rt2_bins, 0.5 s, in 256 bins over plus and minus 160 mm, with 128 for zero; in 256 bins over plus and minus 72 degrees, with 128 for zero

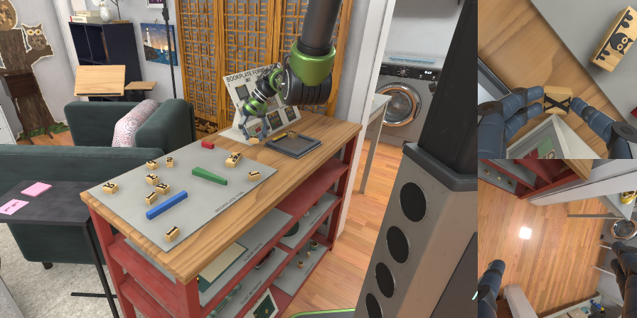R 411 -330 200, 59 -19 -78, 75 -24 62, 126, tips 0 -75 146, 12 74 147, -12 74 147. L 536 294 76, 0 2 -100, 0 100 2, 32, tips 0 24 145, 12 -25 147, -12 -25 147. Base. Camera -462 428 527, 87 -7 -48, -8 -100 0

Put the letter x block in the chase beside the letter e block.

0 128 128 128 128 128 128 0 128 128 128 128 128 128 128 128 128 181 40 127 128 128 72 222 128 126 127 128 129 128 128 129 127 128 128 128
